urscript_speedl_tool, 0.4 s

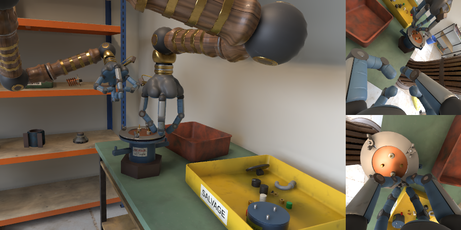R -28 243 871, -1 100 0, 100 1 1, 27, tips 0 -23 178, 24 0 178, 0 24 179, -23 0 179. L -214 182 1138, 35 65 -68, 29 -76 -58, 14, tips 0 0 178, 34 0 132, 0 -34 132, -34 0 132. Base. Camera 401, 1 22 98, 100 -4 0

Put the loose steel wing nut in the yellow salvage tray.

speedl(in_tool([0.003, 0.002, -0.002, -0.03, 0.00, -0.02]), a=5) # right
rq_move(231) # right
set_thumb([0.000, 0.010, 0.000]) # right
set_index([-0.010, 0.000, 0.000]) # right
set_middle([0.000, -0.014, 0.000]) # right
set_ring([0.009, 0.000, 0.000]) # right
speedl(in_tool([0.000, 0.000, 0.000, 0.00, 0.00, 0.00]), a=5) # left
rq_move(237) # left
set_thumb([0.000, 0.000, 0.000]) # left
set_index([0.000, 0.000, 0.000]) # left
set_middle([0.000, 0.000, 0.000]) # left
set_ring([0.000, 0.000, 0.000]) # left
set_base([0.000, 0.000, 0.000])
